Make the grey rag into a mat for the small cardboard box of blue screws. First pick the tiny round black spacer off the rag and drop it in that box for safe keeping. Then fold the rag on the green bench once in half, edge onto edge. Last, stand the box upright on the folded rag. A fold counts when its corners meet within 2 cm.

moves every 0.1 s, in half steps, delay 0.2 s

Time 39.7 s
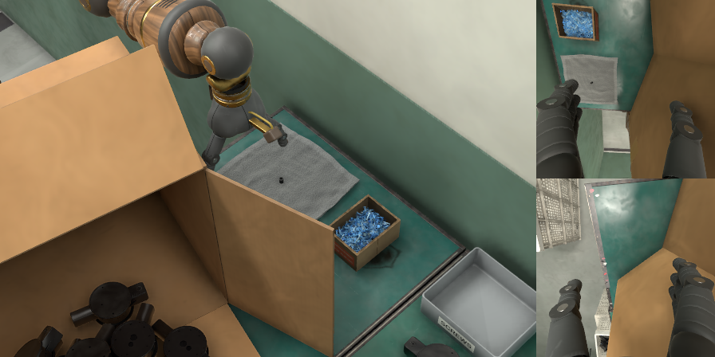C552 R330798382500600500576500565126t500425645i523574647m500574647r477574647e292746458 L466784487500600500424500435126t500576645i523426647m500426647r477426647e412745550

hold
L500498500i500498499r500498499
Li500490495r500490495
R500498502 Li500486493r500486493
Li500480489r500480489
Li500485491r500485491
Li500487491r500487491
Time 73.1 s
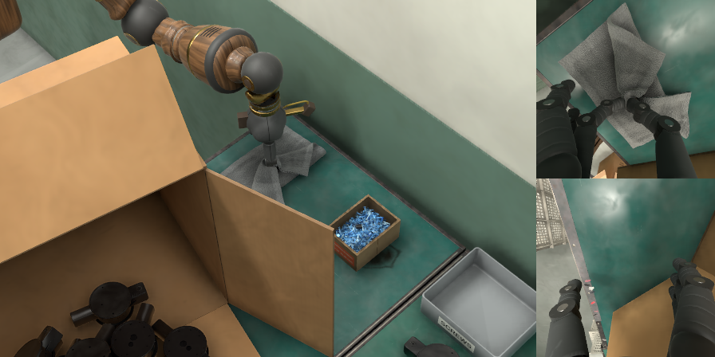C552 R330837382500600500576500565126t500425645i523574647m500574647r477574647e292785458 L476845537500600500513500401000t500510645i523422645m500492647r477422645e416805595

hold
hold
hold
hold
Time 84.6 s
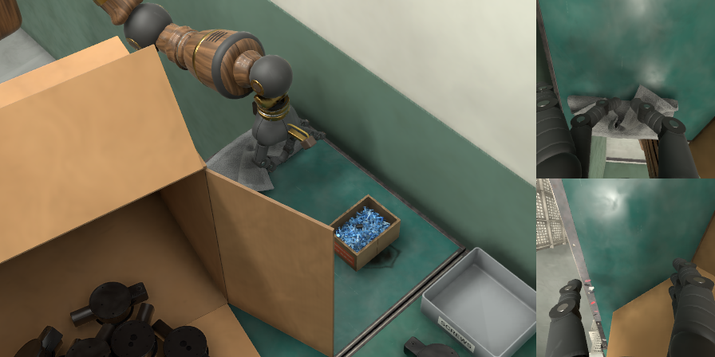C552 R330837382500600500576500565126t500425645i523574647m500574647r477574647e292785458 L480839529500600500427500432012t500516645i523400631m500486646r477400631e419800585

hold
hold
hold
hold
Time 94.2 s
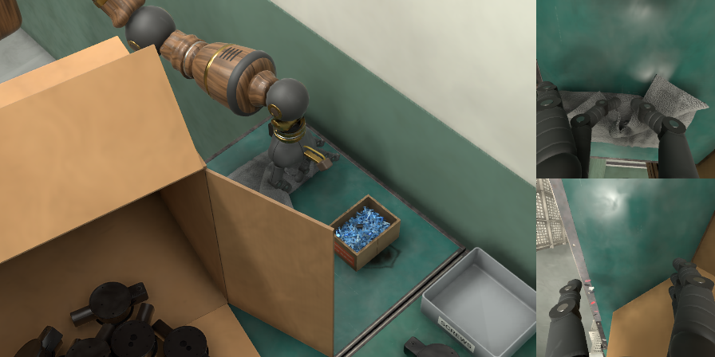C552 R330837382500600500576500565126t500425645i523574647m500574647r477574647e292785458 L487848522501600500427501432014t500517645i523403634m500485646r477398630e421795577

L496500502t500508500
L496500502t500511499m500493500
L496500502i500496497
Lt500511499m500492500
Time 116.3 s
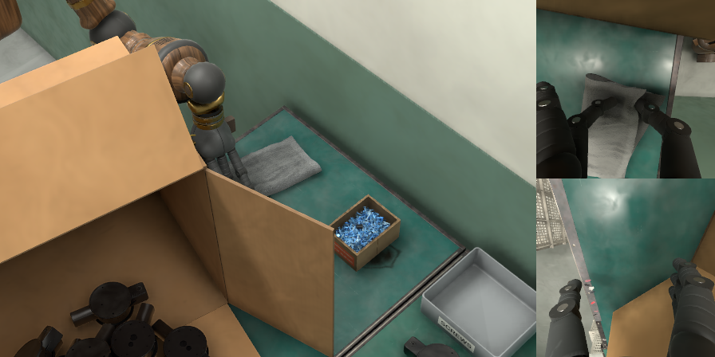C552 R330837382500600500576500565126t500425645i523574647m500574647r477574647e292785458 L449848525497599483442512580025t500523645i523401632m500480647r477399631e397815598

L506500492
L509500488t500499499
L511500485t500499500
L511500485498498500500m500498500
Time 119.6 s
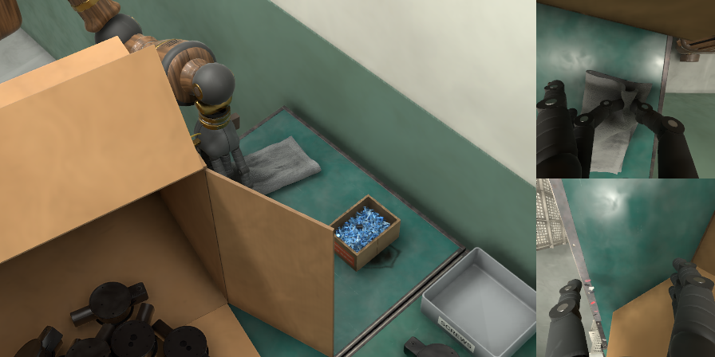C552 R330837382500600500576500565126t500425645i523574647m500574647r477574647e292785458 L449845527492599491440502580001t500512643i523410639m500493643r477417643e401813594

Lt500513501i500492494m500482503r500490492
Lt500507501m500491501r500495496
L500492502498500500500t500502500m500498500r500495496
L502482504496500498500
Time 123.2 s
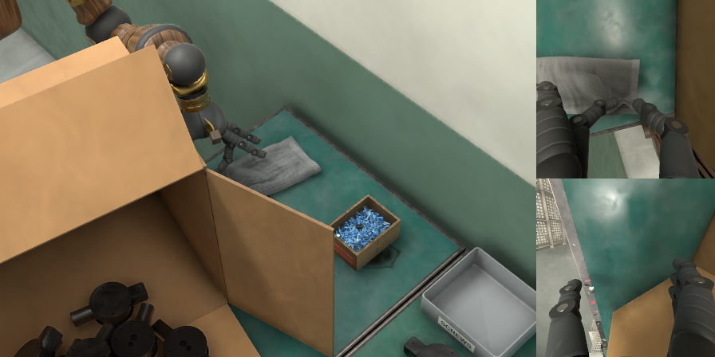C552 R330837382500600500576500565126t500425645i523574647m500574647r477574647e292785458 L448839526513595473408501460019t500519645i523403634m500483646r477397629e393817605

hold
L500500500
hold
L500500500i500496497
L504502500504510502500
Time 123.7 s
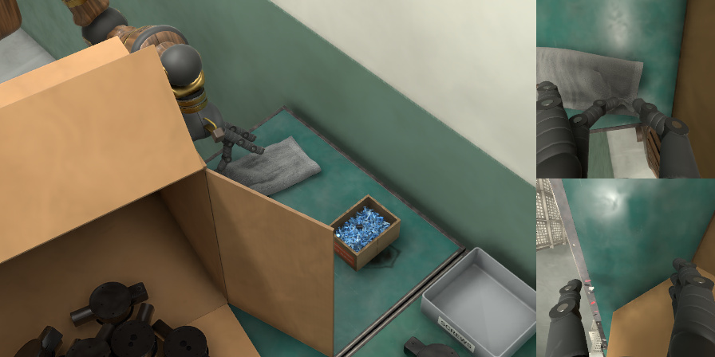C552 R330837382500600500576500565126t500425645i523574647m500574647r477574647e292785458 L448839526515595473412500452019t500519645i523403634m500483646r477397629e392817605

L508504498506522502500
L510504497506530502500i500496496
L510504497506532504500
L512504497506534504500i500496497
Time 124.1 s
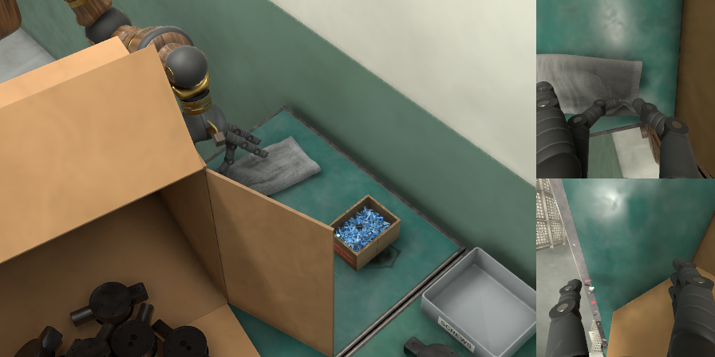C552 R330837382500600500576500565126t500425645i523574647m500574647r477574647e292785458 L449840525511596474408500462019t500519645i523401632m500483646r477397629e394817604

L512502497506534502500i500498498
L510504497508532502500i500496496
L510504497508532504500i500498498
L510504497506532504500
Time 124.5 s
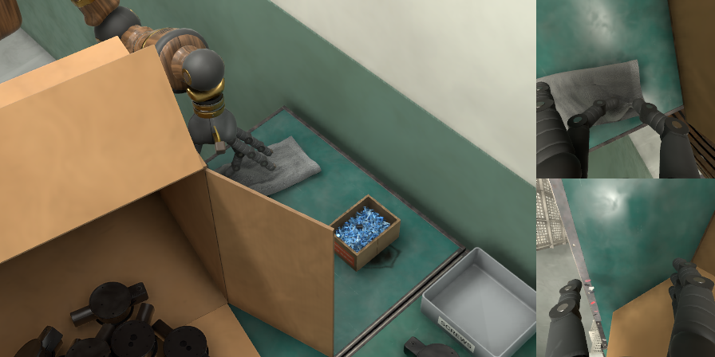C552 R330837382500600500576500565126t500425645i523574647m500574647r477574647e292785458 L451841525502597477401499487019t500519645i523399631m500483646r477397629e399814601

L510504499506532502500
L510504497508534502500
L508506496508532502500
L506512496504522502500
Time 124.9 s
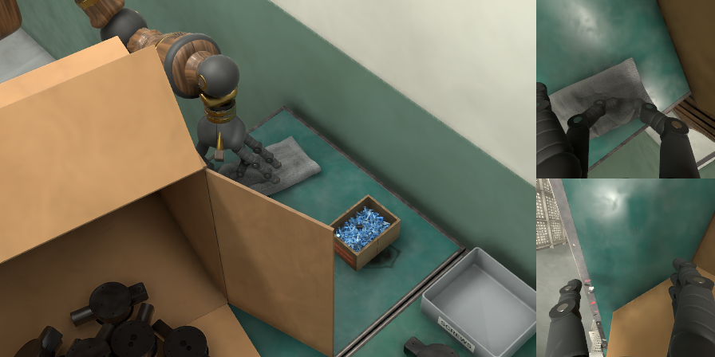C552 R330837382500600500576500565126t500425645i523574647m500574647r477574647e292785458 L454842524494598483401496512019t500519645i523397629m500483646r477397629e403812597

L506518498502512502500
L502522500502506500500
L500520500t500504500m500496500
L496512502500502498500
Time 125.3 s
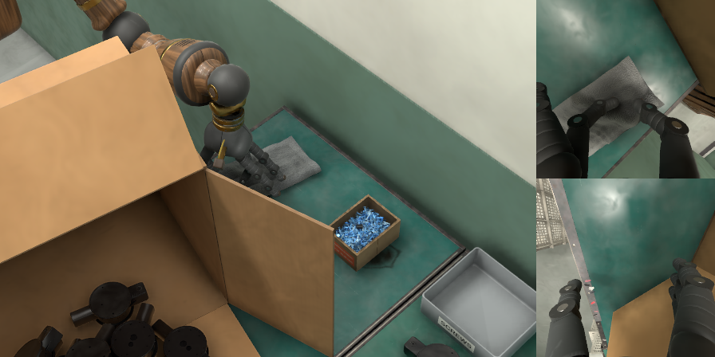C552 R330837382500600500576500565126t500425645i523574647m500574647r477574647e292785458 L455846523490599487404494526019t500519645i523397629m500483646r477397629e405811592

L494504504498506498500t500505500m500495500
L492500506498508498500t500507500m500493500
L492500506500506498500t500508501m500493501
L492500504t500512501m500489501
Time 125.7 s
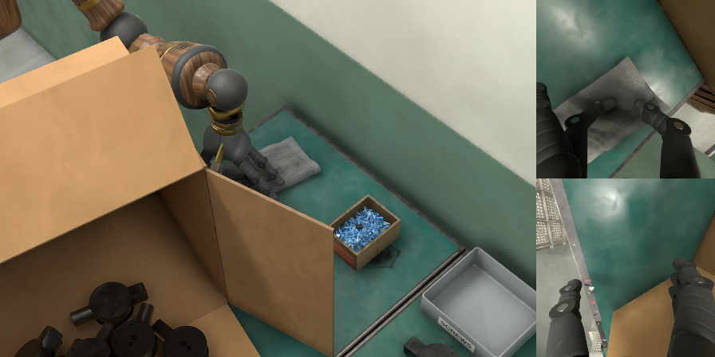C552 R330837382500600500576500565126t500425645i523574647m500574647r477574647e292785458 L454848524491599487404495529024t500522644i523397629m500480646r477397629e404811593

L492500504500502500500t500510500
L492500504500502500500t500513499m500487500
L494500504500502498500
L494500504t500509500m500487500
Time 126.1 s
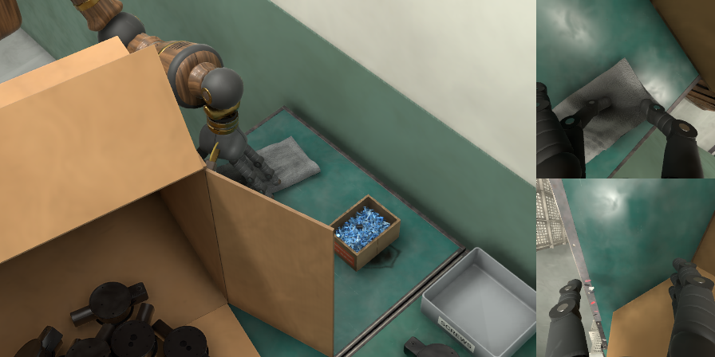C552 R330837382500600500576500565126t500425645i523574647m500574647r477574647e292785458 L452848525491599488405496532044t500532645i523397629m500471646r477397629e402812594

L492500504t500504500m500488499
L492500504t500503500m500488499
L492500504500502500500t500501500
Lm500495500
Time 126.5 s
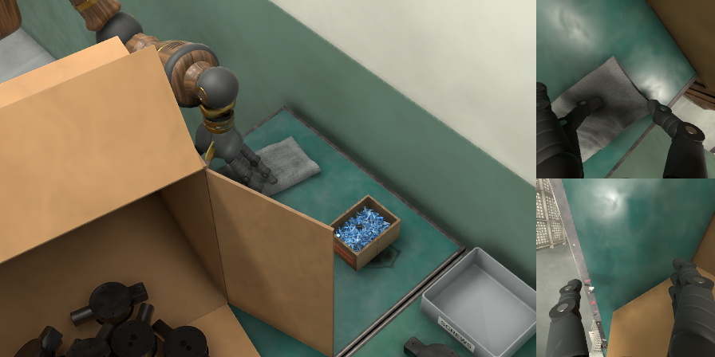C552 R330837382500600500576500565126t500425645i523574647m500574647r477574647e292785458 L451848525492599488406497533065t500541645i523397629m500458646r477397629e401813595

L498498500t500496500i500501501m500506501r500501501
L500490500t500489499i500505505m500519499r500505504
L502480500498498500500t500481497i500506505m500531496r500506505
L506476500496494498500t500480496i500506505m500530494r500506505
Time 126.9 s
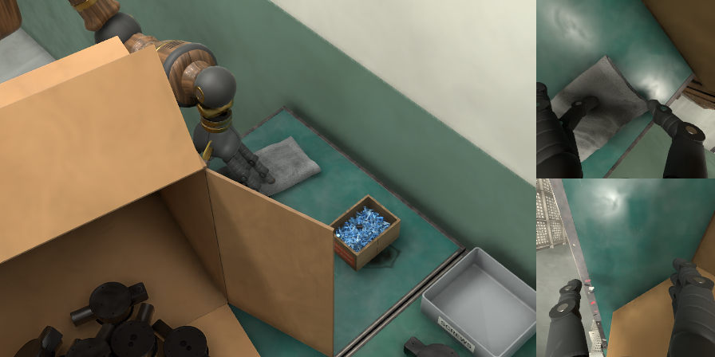C552 R330837382500600500576500565126t500425645i523574647m500574647r477574647e292785458 L450848526492599488406497534067t500540644i523397629m500455646r477398629e400813595

L510474503496488496500t500509501i500497497m500491502r500496497
L514474505494480494500m500481504
L516478505492476492500
L516482503492478492500t500508501
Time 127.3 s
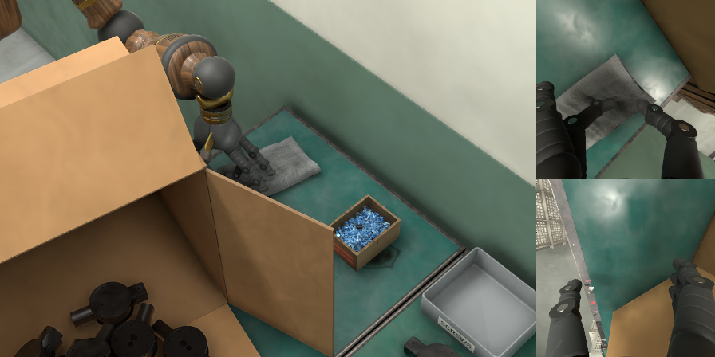C552 R330837382500600500576500565126t500425645i523574647m500574647r477574647e292785458 L452842526496599485404500527037t500529643i523401632m500474645r477400632e402813596

L514484503494482494500
L508490500496490496500
hold
hold
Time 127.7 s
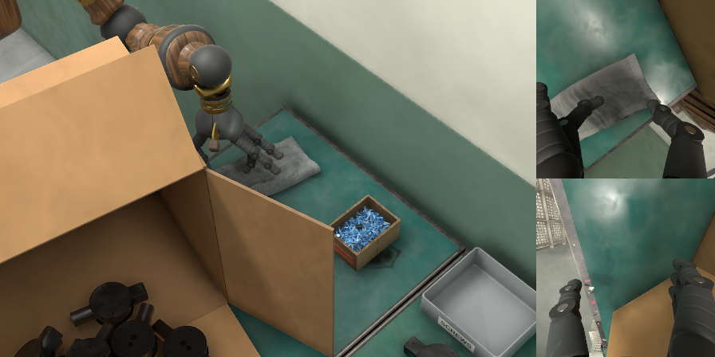C552 R330837382500600500576500565126t500425645i523574647m500574647r477574647e292785458 L455839526503598480401506513062t500541645i523398629m500461647r477398630e403813600

hold
Lt500504500m500496500
Lt500520500m500480500
Lt500542493m500458494
Lt500553483m500454489r500500499
Lt500544481m500458483r500500499
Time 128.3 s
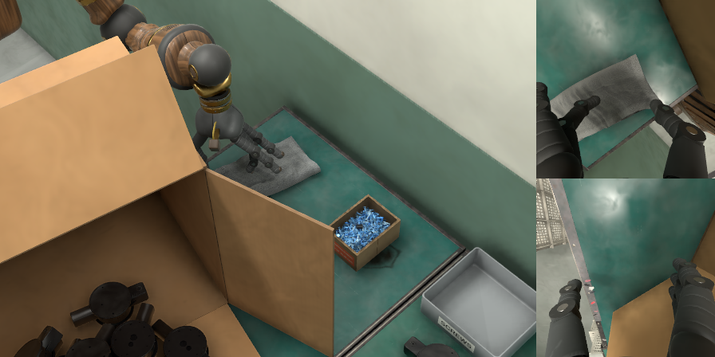C552 R330837382500600500576500565126t500425645i523574647m500574647r477574647e292785458 L455839526504598480401507512083t500550646i523398629m500449648r477398630e403813601

Lm500474485
Lt500514490m500485490r500498497
Lt500508493
hold
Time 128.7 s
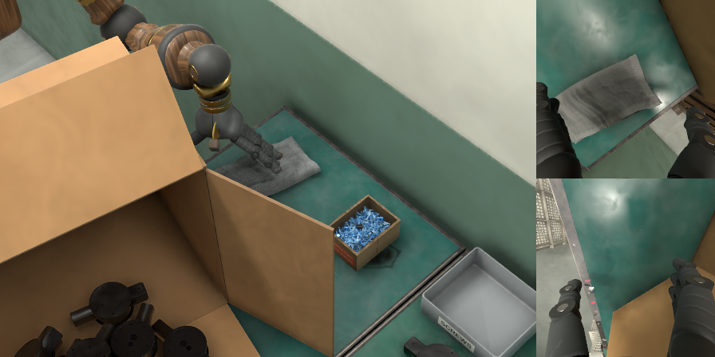C552 R330837382500600500576500565126t500425645i523574647m500574647r477574647e292785458 L455839526504598480401507512126t500595631i523398629m500402632r477401633e403813601

L508496496498496500500t500487510i500510505m500511506r500506501
L521494489496492500500t500490509i500513508m500514509r500509504
L539490478492484500500t500489510m500512508
L560484465486476497500t500489508i500511507m500511507r500507503
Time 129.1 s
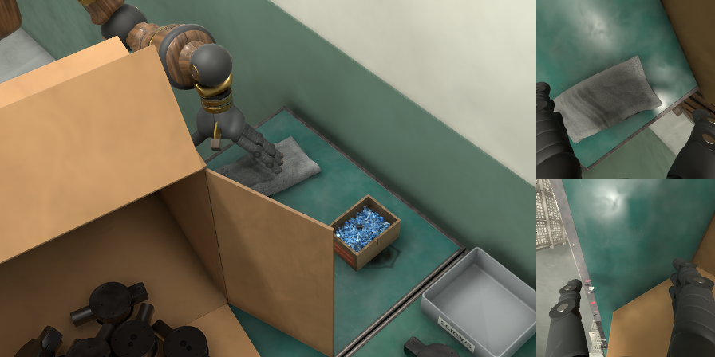C552 R330837382500600500576500565126t500425645i523574647m500574647r477574647e292785458 L456838526505598479401507510126t500596630i523403632m500403632r477405635e403813600

L572482460484472497500t500487508i500511507m500513508r500512507
L575482456482470497500t500496503i500503502m500503502r500503502
L575482456482468497500t500489506i500506503m500506503r500507504
L575482458482468497500t500496503i500505503m500504503
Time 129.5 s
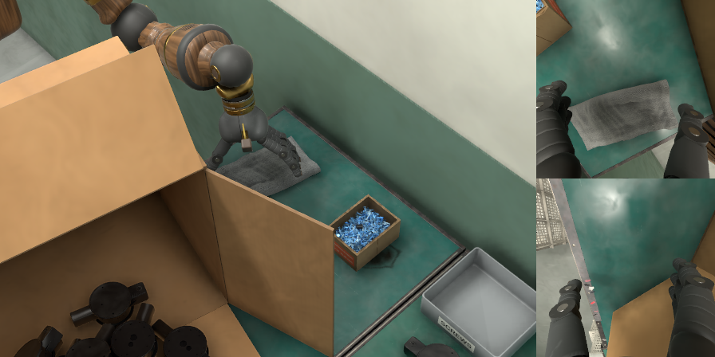C552 R330837382500600500576500565126t500425645i523574647m500574647r477574647e292785458 L468836519509596472401508494126t500586639i523414640m500415640r477414639e409809596

L577484458482468495500i500504503m500504503r500503503
L577488458482468495500i500503502m500503502r500502502
L579492458482470497500i500503502r500503502
L581494459482470497500t500491504i500505502m500506503r500504502
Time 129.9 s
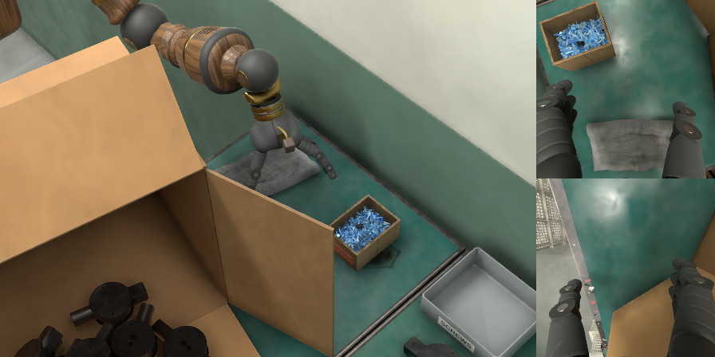C552 R330837382500600500576500565126t500425645i523574647m500574647r477574647e292785458 L487832508521590462406507466126t500579643i523420643m500421644r477419643e416803589

L580496461482468495500t500499500i500502501m500501500r500502501
L576498462484468495500t500501499
L562498468486474497500m500498499
L543498476490482497500
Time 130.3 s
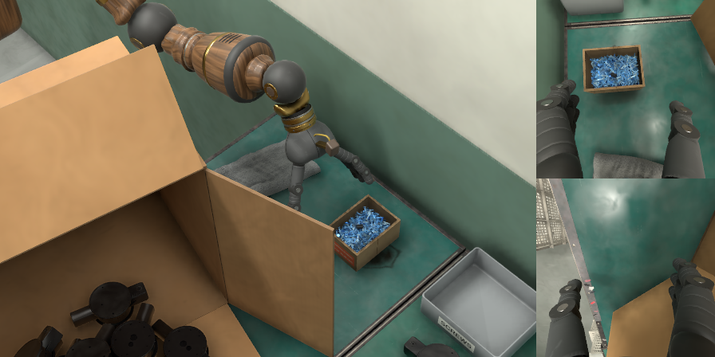C552 R330837382500600500576500565126t500425645i523574647m500574647r477574647e292785458 L505831499532584457417503444126t500576645i523423645m500425646r477423645e422796580

L525500487494490498500
L510500497496496498500
hold
hold
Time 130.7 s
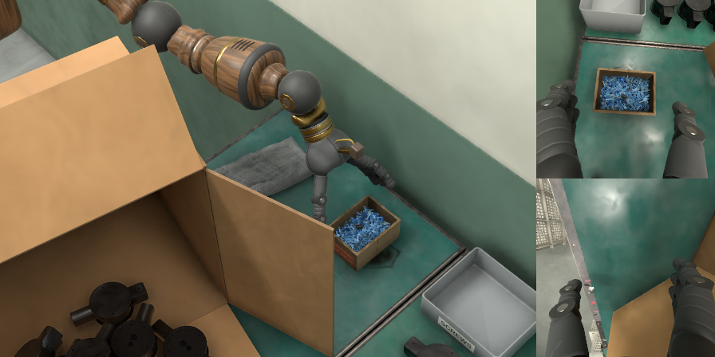C552 R330837382500600500576500565126t500425645i523574647m500574647r477574647e292785458 L514830494538581456424500435126t500579643i523423645m500423645r477422645e425789574

hold
hold
hold
hold
hold
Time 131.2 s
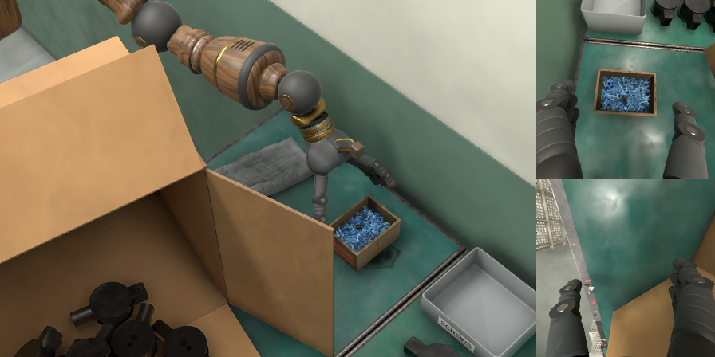C552 R330837382500600500576500565126t500425645i523574647m500574647r477574647e292785458 L514831495538581455424500435126t500579643i523423645m500423645r477422645e425789574

hold
hold
hold
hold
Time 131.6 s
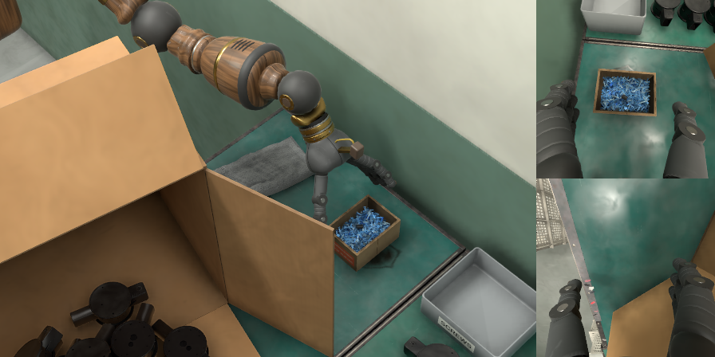C552 R330837382500600500576500565126t500425645i523574647m500574647r477574647e292785458 L514831495538581455424500435126t500579643i523423645m500423645r477422645e425789574

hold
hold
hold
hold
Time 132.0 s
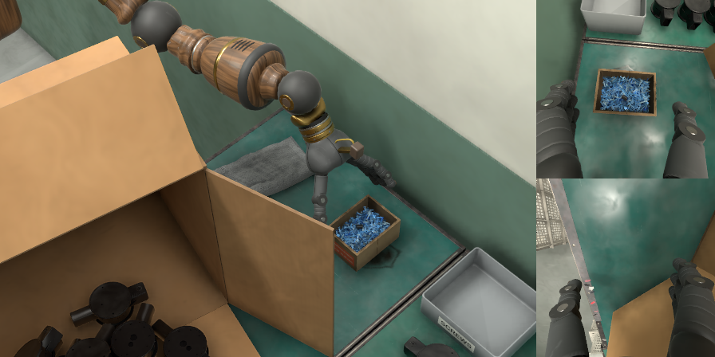C552 R330837382500600500576500565126t500425645i523574647m500574647r477574647e292785458 L514831495538581455424500435126t500579643i523423645m500423645r477422645e425789574

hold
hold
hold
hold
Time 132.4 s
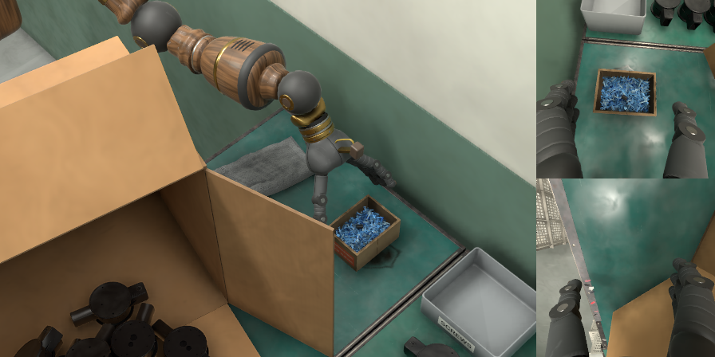C552 R330837382500600500576500565126t500425645i523574647m500574647r477574647e292785458 L514831495538581455424500435126t500579643i523423645m500423645r477422645e425789574

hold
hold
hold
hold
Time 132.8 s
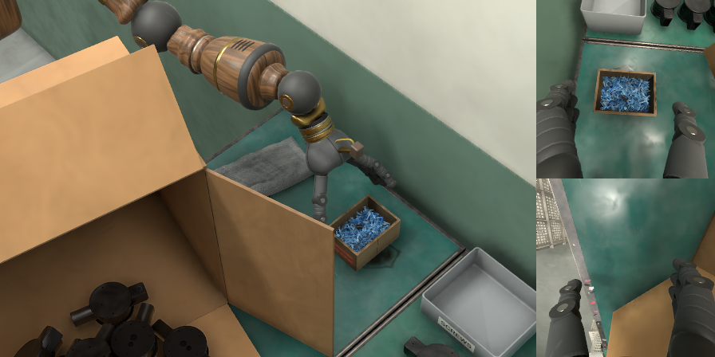C552 R330837382500600500576500565126t500425645i523574647m500574647r477574647e292785458 L514831495538581455424500435126t500579643i523423645m500423645r477422645e425789574

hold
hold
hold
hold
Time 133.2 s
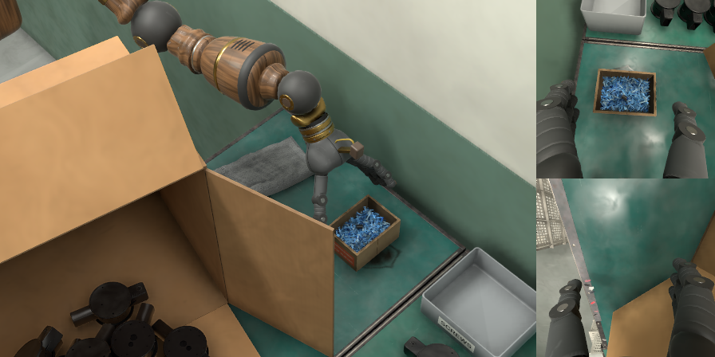C552 R330837382500600500576500565126t500425645i523574647m500574647r477574647e292785458 L514831495538581455424500435126t500579643i523423645m500423645r477422645e425789574

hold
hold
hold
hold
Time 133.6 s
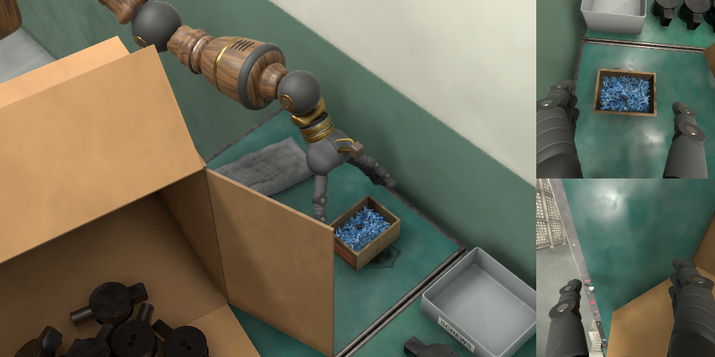C552 R330837382500600500576500565126t500425645i523574647m500574647r477574647e292785458 L514831495538581455424500435126t500579643i523423645m500423645r477422645e425789574

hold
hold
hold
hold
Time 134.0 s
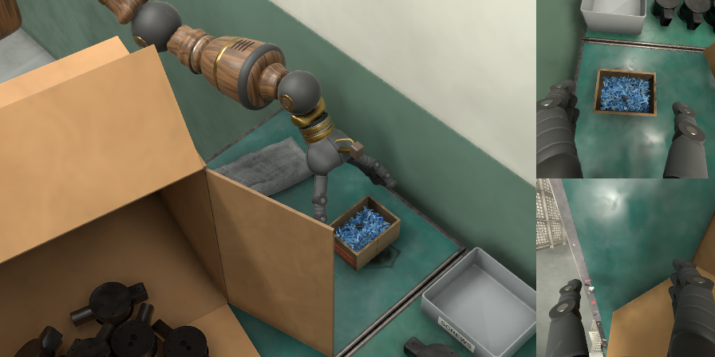C552 R330837382500600500576500565126t500425645i523574647m500574647r477574647e292785458 L514831495538581455424500435126t500579643i523423645m500423645r477422645e425789574

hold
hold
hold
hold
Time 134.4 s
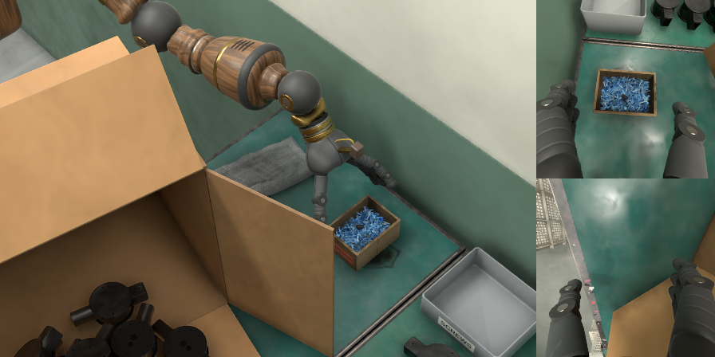C552 R330837382500600500576500565126t500425645i523574647m500574647r477574647e292785458 L514831495538581455424500435126t500579643i523423645m500423645r477422645e425789574

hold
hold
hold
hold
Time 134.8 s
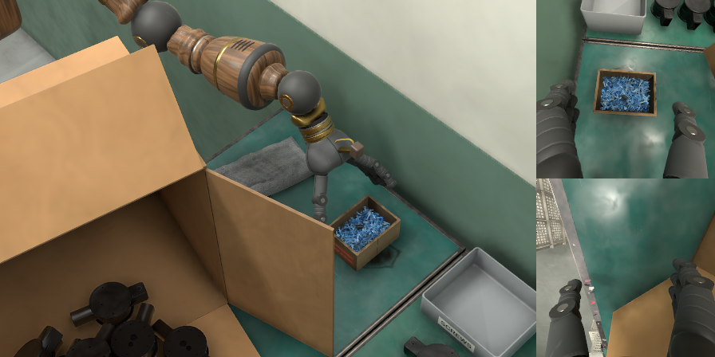C552 R330837382500600500576500565126t500425645i523574647m500574647r477574647e292785458 L514831495538581455424500435126t500579643i523423645m500423645r477422645e425789574

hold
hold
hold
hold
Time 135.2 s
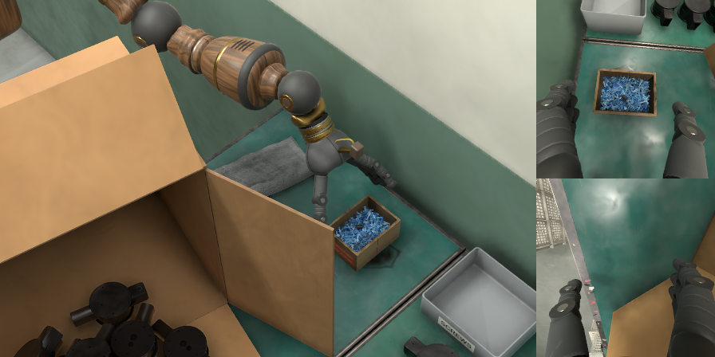C552 R330837382500600500576500565126t500425645i523574647m500574647r477574647e292785458 L514831495538581455424500435126t500579643i523423645m500423645r477422645e425789574

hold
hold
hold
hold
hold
